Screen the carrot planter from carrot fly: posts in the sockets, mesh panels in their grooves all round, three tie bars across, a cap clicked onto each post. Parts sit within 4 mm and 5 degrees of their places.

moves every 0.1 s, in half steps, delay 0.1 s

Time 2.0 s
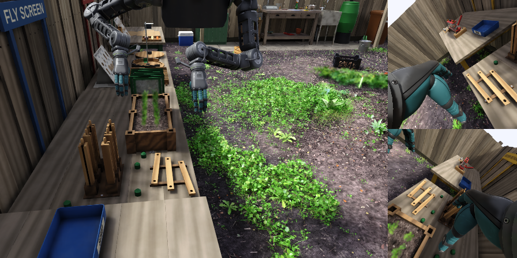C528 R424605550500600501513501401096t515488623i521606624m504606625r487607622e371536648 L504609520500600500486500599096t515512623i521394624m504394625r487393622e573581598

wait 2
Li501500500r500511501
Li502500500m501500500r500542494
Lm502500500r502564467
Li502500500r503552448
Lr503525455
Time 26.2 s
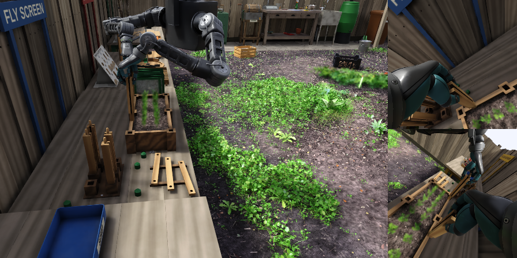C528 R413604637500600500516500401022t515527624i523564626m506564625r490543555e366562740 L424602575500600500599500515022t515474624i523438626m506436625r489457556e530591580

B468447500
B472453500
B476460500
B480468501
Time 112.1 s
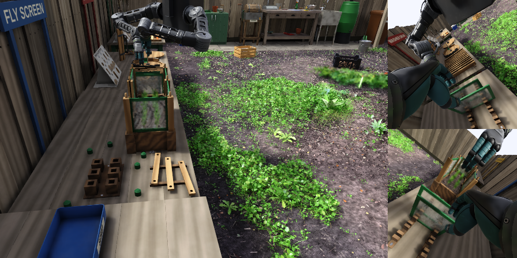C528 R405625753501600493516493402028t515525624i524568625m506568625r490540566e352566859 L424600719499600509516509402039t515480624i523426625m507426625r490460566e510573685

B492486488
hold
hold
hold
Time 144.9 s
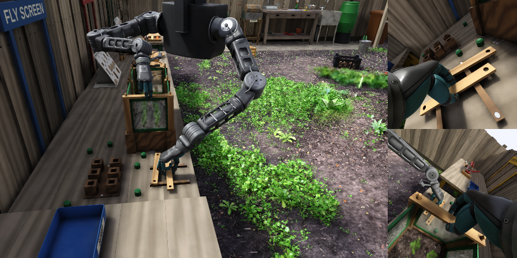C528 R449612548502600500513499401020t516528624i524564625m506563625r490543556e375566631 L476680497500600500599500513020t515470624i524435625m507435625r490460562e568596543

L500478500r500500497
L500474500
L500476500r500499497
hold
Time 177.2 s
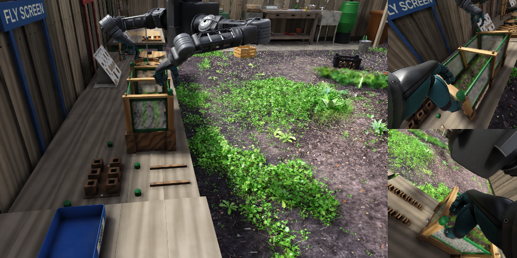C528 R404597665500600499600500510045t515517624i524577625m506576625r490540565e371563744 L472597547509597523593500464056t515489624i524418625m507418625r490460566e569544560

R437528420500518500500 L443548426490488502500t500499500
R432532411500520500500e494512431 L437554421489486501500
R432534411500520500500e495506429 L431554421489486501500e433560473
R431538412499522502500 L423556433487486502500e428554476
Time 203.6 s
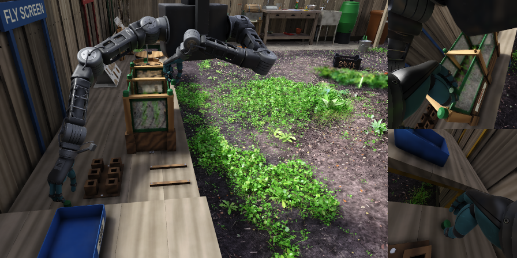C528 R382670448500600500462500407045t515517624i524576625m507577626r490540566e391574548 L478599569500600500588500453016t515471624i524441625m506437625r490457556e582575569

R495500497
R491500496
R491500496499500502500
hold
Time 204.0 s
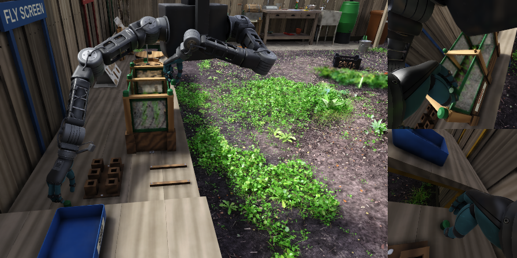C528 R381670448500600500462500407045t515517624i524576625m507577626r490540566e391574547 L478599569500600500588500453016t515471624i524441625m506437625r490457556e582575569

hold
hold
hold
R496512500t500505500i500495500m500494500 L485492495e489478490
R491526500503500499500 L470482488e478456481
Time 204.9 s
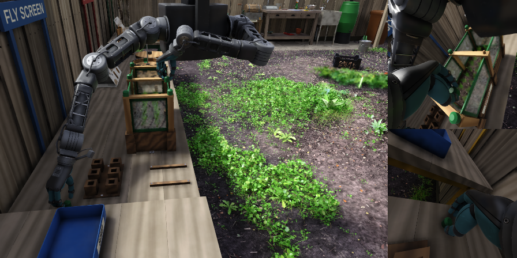C528 R380678448500600501462501407030t515523625i524568625m507568626r490540566e398580545 L469593565500600500588499452016t515471624i524441625m506437625r490457556e575560564

R500516500t500505500i500495500m500494500 L485490495
Rt500505500i500495500m500494500
Rt500505500i500495500m500494500
Rt499500500i500495500m500498499 Lt506468487i496519491
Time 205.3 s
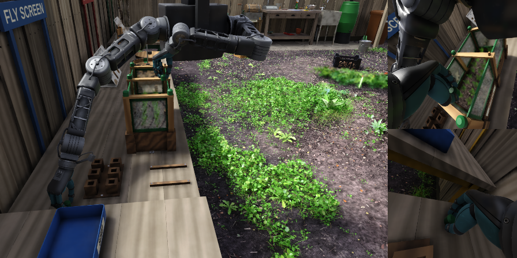C528 R380680448500600501462501407021t515527625i524563626m507562626r490540566e399582544 L467592564500600500588500452016t515471624i524441625m506437625r490457556e573558564

Rt500508498i499497499m499496498
Rt502522493i498491497m499490495r500500497
Rt504534486i497486494m499485492
Rt504535485i497484493m499484492r500500497
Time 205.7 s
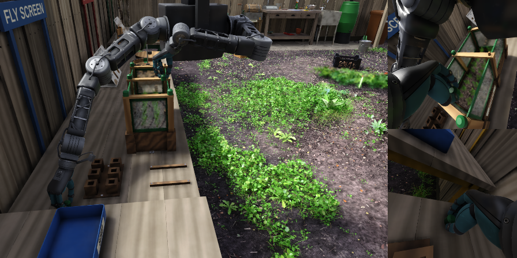C528 R380680448500600501462501407017t515530624i524562626m506560625r490540564e399582544 L467592564500600500588500452015t516470624i527444624m507437625r490457556e573558564

Ri497482493m499483492r500500497
R500496500
R500476500i498481493r500500497
R502450501m498482491r500501497 L498500499i493518492
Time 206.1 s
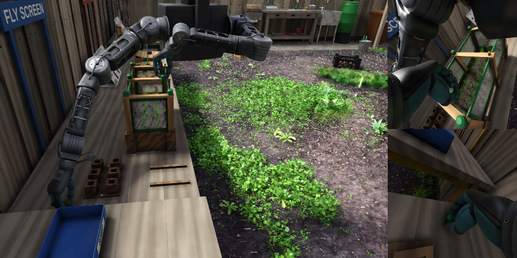C528 R380679448500600501462501407016t515531624i524563625m507560626r490540561e398580545 L467592564500600500588500452014t516470624i527444624m506437625r490457556e573558564

R509434509500494500500 L498500499
R525434518500486500500r500501497
R546436533500476500500 Li491515492m499516492
R566434544500470500500
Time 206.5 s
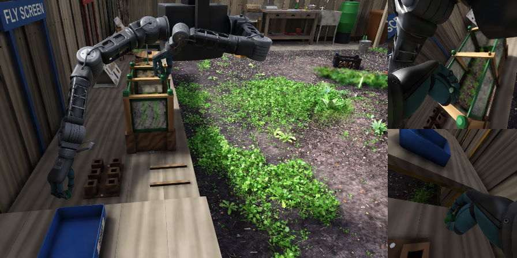C528 R385666451499600500470500405014t515531623i525562625m503559625r490542557e387570550 L467592564500600500588500452013t516470624i529447623m506437625r490457556e573558564

R576430551501464498500r500501499
R579430552501462498500 Lt506468486i491516491
R582428552501460498500
R584428552501460498500
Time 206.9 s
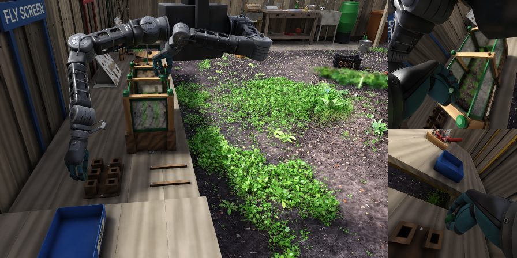C528 R400652461499600500495500400014t516532623i525562625m503559625r490543556e378559559 L467592564500600500588500452011t517469624i522448623m506437624r490457556e573558564

R584426552501458498500 Lt505468486i498513495m500519491
R581428553500458500500 Lt502477489i500509497m500504500
R579430552500460500500t502531486i496481492 Lt498504504i503494504m501492508r500503510
R553454534501474498500 Lt497504504i501498503m500493508
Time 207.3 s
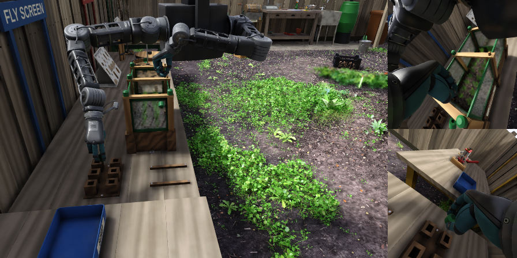C528 R417638471499600500523500403014t516532623i525562625m503559625r490543556e373550566 L467592564500600500588500452000t517457621i523448624m506452620r490458558e573558564

R523480513 Lt498502503i501500502m500496506
Rt502530487 Lt499497501i500504500m500502501
Rt501523492i496486495m502487494r500501499 Lt501487496i499506498m500505498r500500499
R500500500t501521493m502488494 Lt503475489i497512495m499511494r500500497
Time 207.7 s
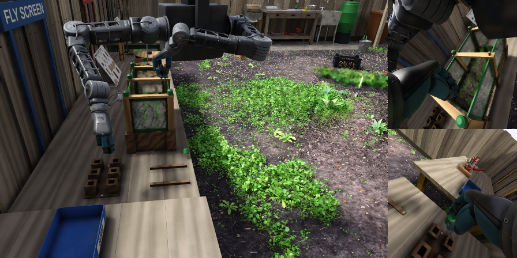C528 R420635473500600500527500404014t515531624i525561625m503559625r490543556e373549567 L467592564500600500588500452000t515458624i524449625m506449625r490460566e573558564

Rm502488494 Lt504469483i496516492m498514491
Rt501523492 Lt502479490i497511495m499510494r500500497
Lt501489495i499507497m499505497r500500497
Lt500498499i503503499m499500500
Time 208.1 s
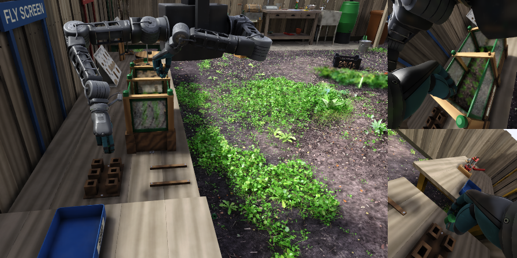C528 R420635473500600500527500404015t515530624i525561625m505559625r490544555e373549567 L467592564500600500588500452000t515454623i523448625m506450624r490460562e573558564

Lt500501500i501501500m500499501r500500497
Lm500499501r500499497
Lr500499499
hold
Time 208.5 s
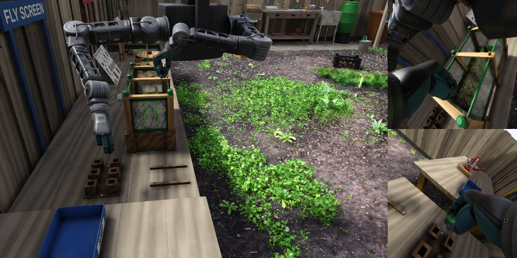C528 R420635473500600500527500404015t515530624i525561625m505559625r490544555e373549567 L467592564500600500588500452000t515456623i524448626m505449625r490459558e573558564

hold
Lr500500501
hold
Lr500500501
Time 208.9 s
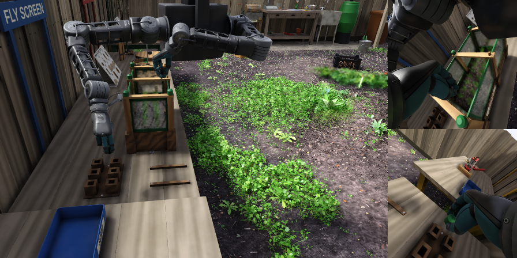C528 R420635473500600500527500404015t515530624i525561625m505559625r490544555e373549567 L467592564500600500588500452000t515456623i524448626m505449625r490459560e573558564

hold
Li499502499
hold
hold
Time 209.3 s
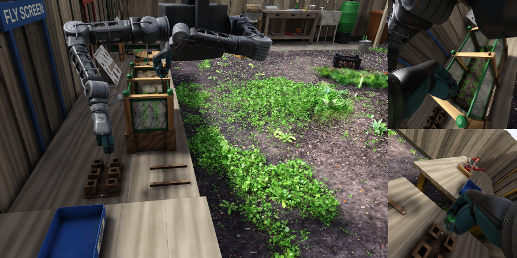C528 R420635473500600500527500404015t515530624i525561625m505559625r490544555e373549567 L467592564500600500588500452000t515456623i524448626m505449625r490459560e573558564

hold
hold
R519486511500492500500 Lm500501500
R541470521498482499500
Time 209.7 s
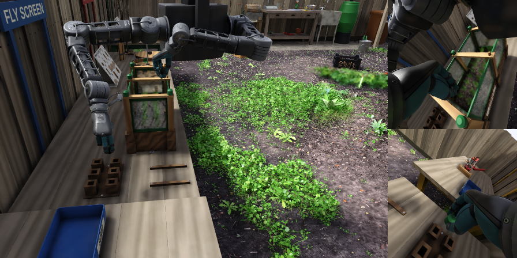C528 R421635473500600500529500404015t515530624i525561625m505559625r490544555e373549567 L467592564500600500588500452000t515456623i524448625m505449625r490459560e573558564

R564454532498472499500
R576446540498466499500
R584440546498462499500
R586438547499462497500t501525491i496484494 Lm501501499
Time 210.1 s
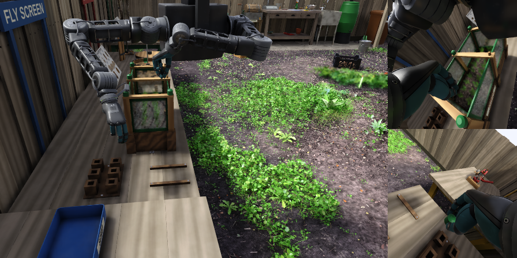C528 R435624480501600499549499413015t515530624i525561625m505559625r490544555e372546569 L467592564500600500588500452000t515456623i524448625m505449625r490459560e573558564

R587440545499462497500t501523492i496485495m501488495
R585440544499462497500t502526490i496483493m500487493
R587440545498462499500t502525491i497484494m500488494
R587438545498462499500
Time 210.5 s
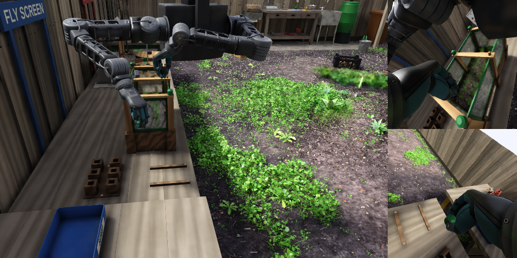C528 R453612489502600498570497428016t515530624i524562625m505560626r490544555e372546569 L467592564500600500588500452000t516457623i524448625m506449625r490459560e573558564

R587438545498462499500 Li499502499
R585440544498462499500t501523492i496485494
R583440543498464499500
R578444541499466497500 Lm499500500
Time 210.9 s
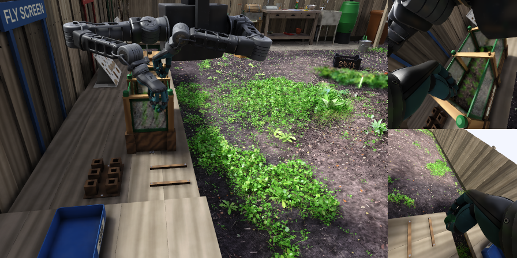C528 R470600498503600497586496449016t515530624i524562625m505560626r490544555e375549563 L467592564500600500588500452000t516457623i524448625m506449625r490459560e573558564

R563456531499472497500
R544470523498480499500
R524484511
hold
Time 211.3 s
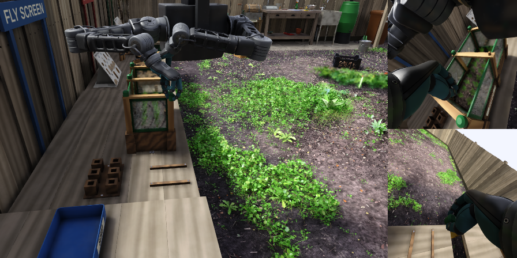C528 R480593503504600497592495462016t515530624i523562625m505559626r490544555e378552557 L467592564500600500588500452000t515457623i524448625m505449625r490459560e573558564

R500500500
Lm501501500
hold
B498500500
B492502500
B483504500
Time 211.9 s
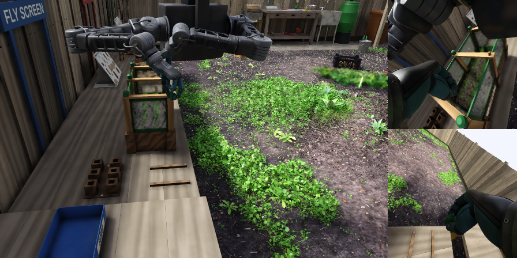C528 R480593503504600497592495462016t515530624i523562625m505559626r490544555e378552558 L466592564500600500588500452000t515457623i524448625m506449625r490459560e573558565

B473506500
B463508500
B455511500
B448512500
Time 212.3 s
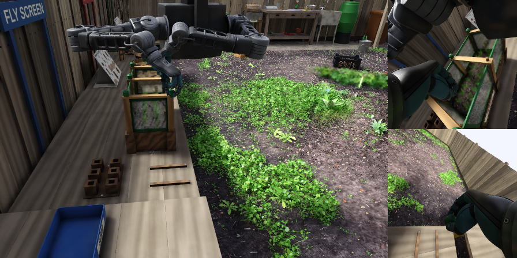C528 R478593515504600497592495462016t515530624i523562625m505559626r490544555e376552572 L465592576500600500588500452000t515457623i524448625m506449625r490459560e571558578

B441513500
B436514500
B431516500
B428516500
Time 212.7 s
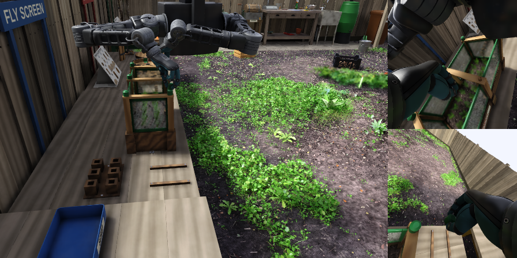C528 R475593539504600497592495462016t515530624i523562625m505559626r490544555e373552597 L462592600500600500588500452000t515457623i524448625m506449625r490459560e568558604

B426517500
Lm499500499 B426517499
B427517499
B430516500
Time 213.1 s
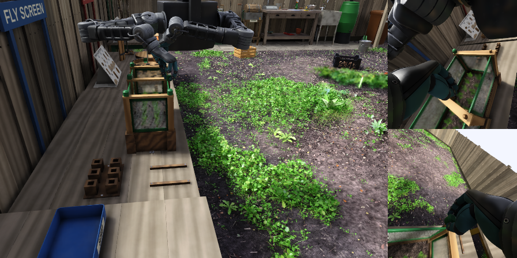C528 R471593569504600497592495462016t515530624i523562625m505559626r490544555e369552627 L458592631500600500588500452000t515457623i524448625m506449625r490459560e564558634

B433515500
B437514500
B443513500
B450511500
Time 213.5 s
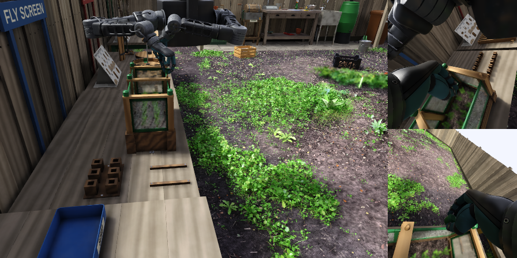C528 R467593596504600497592495462016t515530624i523562625m505559626r490544555e365552653 L454592658500600500588500452000t515457623i524448625m505449624r490459560e560558660

Lm501501500 B457509500
B465508500
B475506500
B485504500
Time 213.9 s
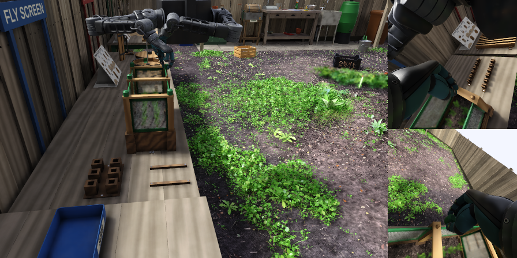C528 R465593613504600497592495462016t515530624i523562625m505559626r490544555e363552668 L452592675500600500588500452000t515457623i524448625m506449625r490459560e558558675

hold
hold
hold
hold
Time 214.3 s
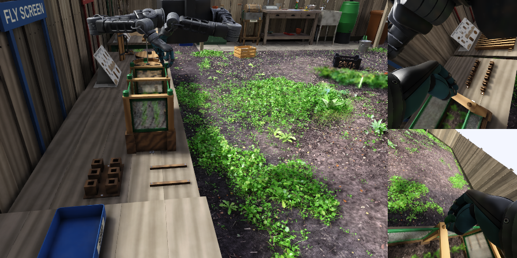C528 R465593615504600497592495462016t515530624i523562625m505559626r490544555e363552670 L451592677500600500588500452000t515457623i524448625m506449625r490459560e558558676

hold
hold
hold
R501518494
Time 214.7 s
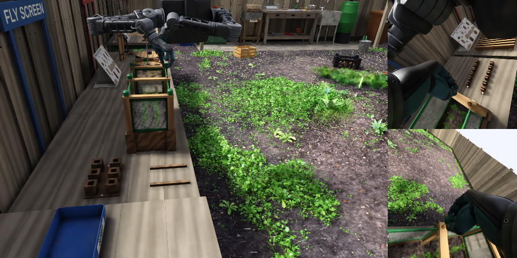C528 R465593615504600497592495462016t515530624i523562625m505559626r490544555e363552670 L451592677500600500588500452000t515457623i524448625m506449625r490459560e558558676

R502534490
R501546487
R501542489
R501536494
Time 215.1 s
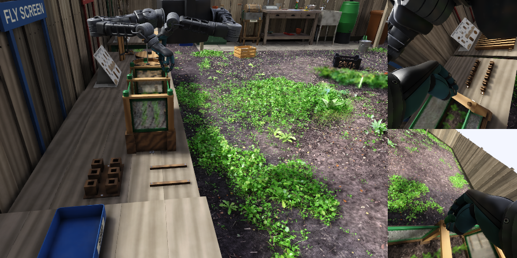C528 R465601613504600497592495462016t515530624i523562625m505559626r490544555e364554669 L451592677500600500588500452000t515457623i524448625m506449625r490459560e558558676

R501528498
R500522500
R499522502
R498522504
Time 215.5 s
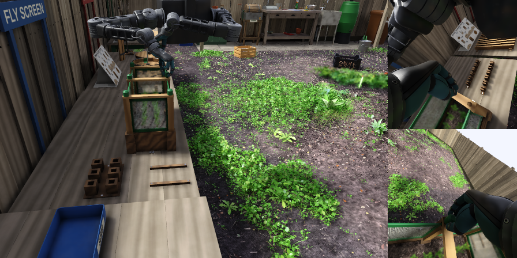C528 R465606613504600497592495462016t515530624i523562625m505559626r490544555e364556669 L451592677500600500588500452000t515457623i524448625m506449625r490459560e558558676

R500522504
R497528505t502526490i497483493m500487494
R499532506t503530488i497481492m500486493
R498530508t505534485i498484494m500484492
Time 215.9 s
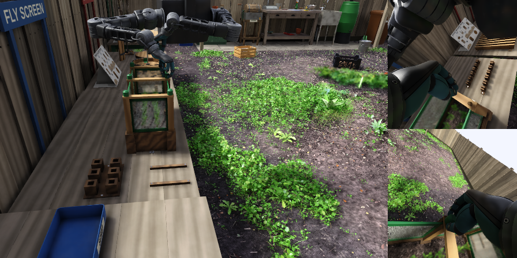C528 R465607613505600495592494462016t514529624i523561625m505559625r490544555e364556669 L451592676500600500588500452000t515457623i524448625m506449625r490459560e558558676

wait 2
R498530510
hold
R498528508t502518495i497492498m499491497 L514500502500496500500t500501500i500501500m500498500r500500501e522486501
R499522506t500499500i500499500m500499500 L540498499500488500500t500512501i501490501m500489501r500501503e548476505
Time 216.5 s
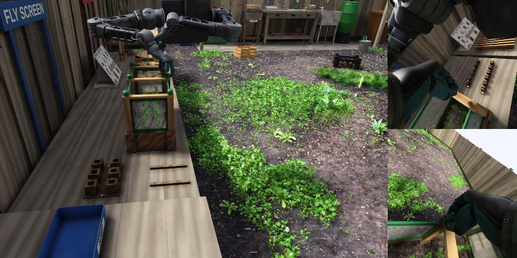C528 R465607612505600495592494462015t515530624i525561625m507560625r490544555e364556669 L452592676500600500588500453000t515457623i524448625m506449625r490459560e559558676

R500518504t500498500i500502500m500502500 L573496494500478500500t500523501i501483501m500481501r500501505e584484515
R501512503t500496500i500503500m501504500 L599496491500470500500t500525500i501478500m500477500r500501505
R501506503t500489501i500510500m500513500r500499503 L611496490502466501500i499483500m500484500
R502500501t500484501i500515500m500518500r500497506 L616496488501464498500t500508500i499491499
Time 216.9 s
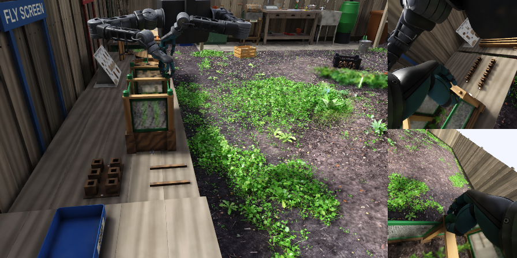C528 R465607613504600497592495462023t515528623i526566625m507565625r490543556e364556669 L469591674500600500595500470039t515481624i525427626m506426625r490460566e579556681

R500486500t500483501i498512500m499514500r500498507 L617496486501464498500
R499466502t499485501i498505500m500506500r500498507 L617494486500464500500e610492571
R503446504t500497500m500499500 L617496486502464501500t500499500e606492580
R509438504500502500500t500504500r500499503 L617496486501464498500e597488585
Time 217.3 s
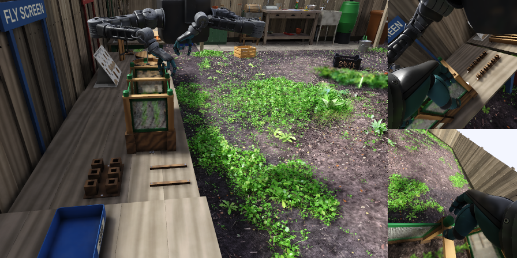C528 R465601613504600497592495462052t515511624i524577625m507578625r490540564e364554669 L493590672499600500600501495044t515483624i524424625m506423626r490460566e601555695

R525450507502506501500t500506500 L615498485501464498500
R543464511502512501500t500505500r500500501 L615494485500464500500
R566484515502518501500 L618496484500464500500
R583494521502522501500t500501500 L617496486501464498500
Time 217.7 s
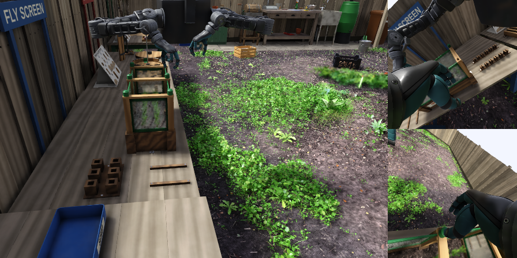C528 R473594615503600498589496455045t515517624i524576625m507576625r490540566e369557663 L516589669499600500598501520044t515483624i524424625m506423626r490460566e618554714

R597500523501526503500 L617496486501464498500
R603500526503526504500e590536425 L615496485501464498500e546486601
R605500527503528504500e598530427 L618496484500464500500e538484599
R599500524502526501500 L618494484500464500500
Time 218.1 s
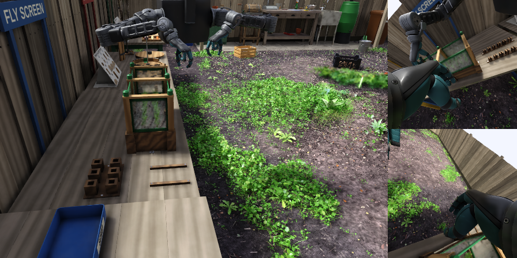C528 R493594620501600499580499440044t515517624i524576625m507576625r490540566e385564648 L539588666500600500590500544044t515483624i524424625m506423626r490460566e627552735

R585502522502522501500 L617494486500464500500
R563500516502516501500 L615494485501464498500
R538500509499512502500 L613496484501466498500
R516500503 L611496485500466500500
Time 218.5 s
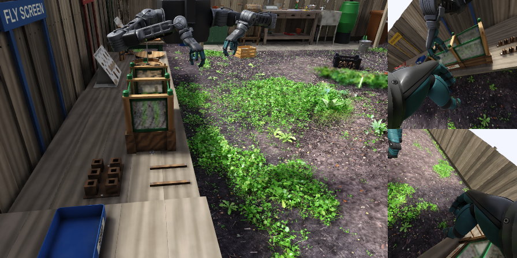C528 R507594623500600500572500430044t515517624i524576625m507576625r490540566e401568641 L563587663500600500576500565044t515483624i524424625m506423626r490460566e630550752

R504502502500502500500 L596498487500470500500
L573498490500476500500
L543498493498486499500
L519500498
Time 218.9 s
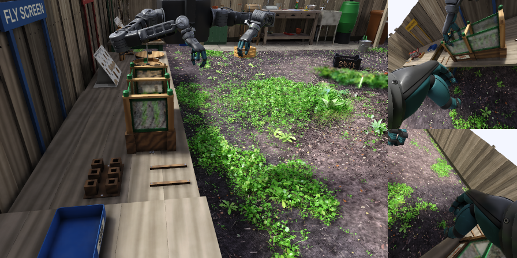C528 R507594623500600500571500430044t515517624i524576625m507576625r490540566e402568640 L578586661499600500564500577044t515483624i524424625m506423626r490460566e630550760

L504500500
hold
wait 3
R498500499
hold
